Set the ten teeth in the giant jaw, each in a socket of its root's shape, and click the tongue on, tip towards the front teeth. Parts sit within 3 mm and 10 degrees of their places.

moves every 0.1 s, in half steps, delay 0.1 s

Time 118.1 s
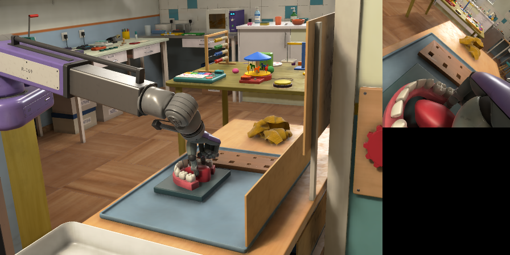C517 R500619541500600500548500587014t514521622i515568623m507532570r492528564l483531556e469564527

R500502500
R500504500
hold
R498504499
R497502500
Rt505540482
R499500502
R499496504
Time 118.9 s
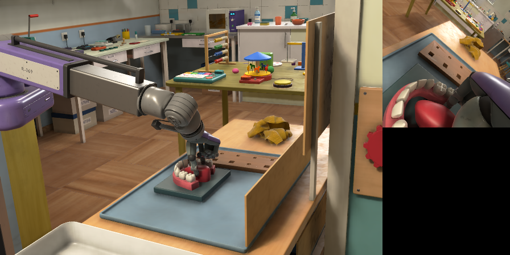C517 R500619541500600500549500587014t514521622i515568623m507532570r492528564l483531556e469564527

R500498503
R500498503
R500496503
R499498502
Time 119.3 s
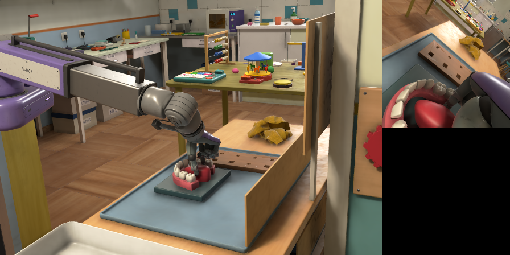C517 R500619541500600500549500587014t514521622i515568623m507532570r492528564l483531556e469564527

R500500500
R500502500
hold
R497504500
